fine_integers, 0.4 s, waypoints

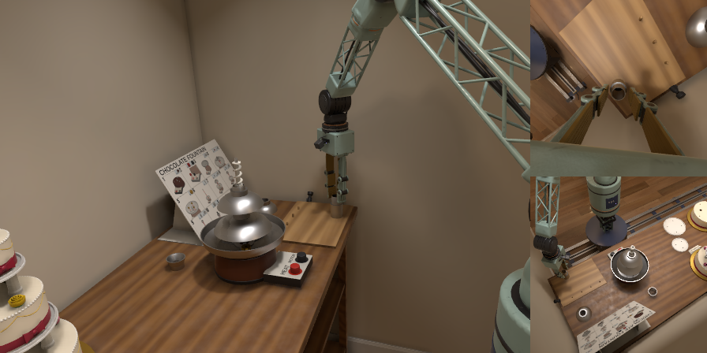R 578 -641 100, 0 0 -100, 71 -71 0, 51. Camera 286 708 665, 37 -87 -33, -93 -36 -7
57769,-64059,9978,28980,12024,-27,5110

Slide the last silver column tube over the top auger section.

57799,-63991,9911,28984,12016,52,2308
